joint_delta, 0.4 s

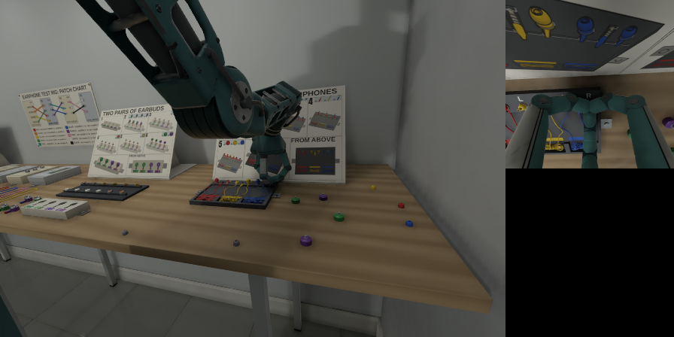R joints -47 32 64 37 -80 111, 372 415 15, 0 1 -100, 42 -91 -1, 0, tips 0 -8 135, 6 4 135, -7 4 135. Torso joints 685. Base. Camera 195 -172 255, 20 93 -30, 97 -24 -10

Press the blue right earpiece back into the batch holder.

R498497511497491508500t500511491i485493488m515489485
